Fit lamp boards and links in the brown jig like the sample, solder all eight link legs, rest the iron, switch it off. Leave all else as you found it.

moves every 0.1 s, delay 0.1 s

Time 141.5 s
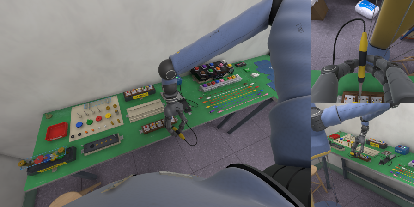C552 R528656319521582447407500463014t500481676i515518677m485518677e602525368 E495552

hold
hold
hold
hold
hold
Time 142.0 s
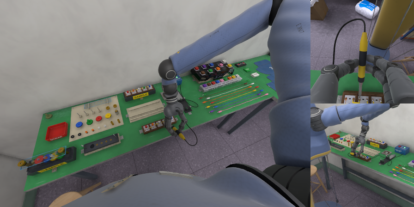C552 R528656319521582447407500463014t500481676i515518677m485518677e602525368 E495552

hold
hold
hold
hold
hold
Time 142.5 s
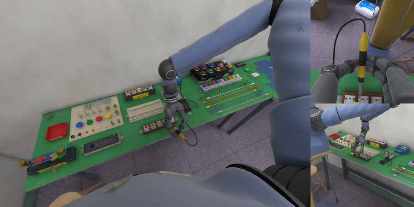C552 R528656319521582447407500463014t500481676i515518677m485518677e602525368 E495552

hold
hold
hold
hold
hold
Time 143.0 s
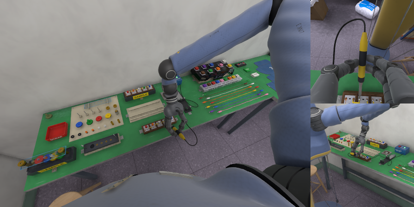C552 R528656319521582447407500463014t500481676i515518677m485518677e602525368 E495552

R500496498
R501494496500500499500
R503494496e503494498
R506495497e507495497
R509496499e511497495
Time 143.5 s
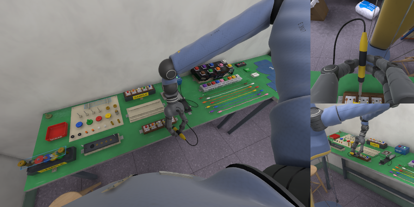C552 R529655318521582447407500463014t500481676i515518677m485518677e602523367 E495552

R510498502e511498495
R506499503e507499497
R502500503e503500500
R500501503e501501500
R498501502e500501501
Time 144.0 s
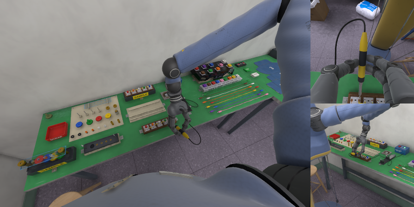C552 R533655320521582447407500463014t500481676i515518677m485518677e606522366 E495552

R498502501e500502501
R499502501
R499502500
R499500499
hold
